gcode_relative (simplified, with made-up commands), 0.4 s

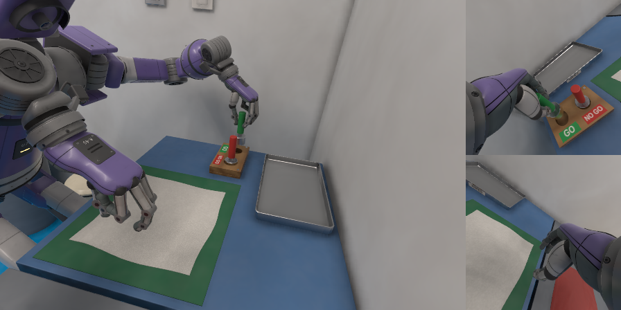R 451 -166 123, 0 1 -100, 100 0 0, 48, tips 15 15 125, 24 78 126, 6 77 126, -10 40 66. L 543 290 132, 0 0 -100, -99 11 0, 13, tips 15 -32 125, 24 -60 125, 5 -59 125, -10 -42 56. Base. Camera 661 -401 397, -17 86 -48, 97 24 9

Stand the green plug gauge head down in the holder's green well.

T1 G91 G1 X0.0 Y0.0 Z0.0 A0.0 B0.0 C0.0 S47.3
T2 G91 G1 X-5.4 Y4.7 Z-20.6 A0.0 B0.0 C0.0 S0.0
